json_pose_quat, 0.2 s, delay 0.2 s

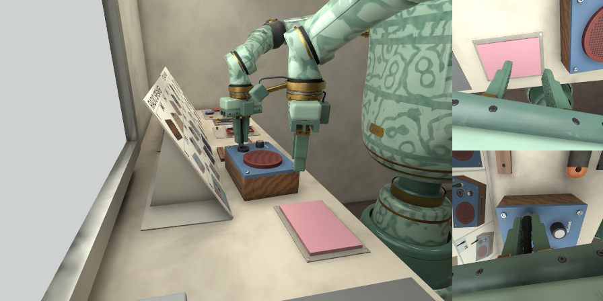R 490 -94 895, -1 0 -100, -92 -39 0, 14. L 401 158 935, 1 0 -100, -21 -98 0, 46. Base. Camera 556 629 1145, -3 -93 -37, -100 4 -3
{"right": {"position": [0.490, -0.094, 0.895], "rotation": [0.000, -0.833, 0.554, 0.004], "gripper": 0.014}, "left": {"position": [0.401, 0.158, 0.935], "rotation": [0.002, 0.994, -0.107, 0.004], "gripper": 0.046}, "base": [0.000, 0.000, 0.000]}

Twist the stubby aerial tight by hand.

{"right": {"position": [0.491, -0.094, 0.893], "rotation": [0.000, -0.835, 0.550, 0.004], "gripper": 0.029}, "left": {"position": [0.401, 0.158, 0.934]}}
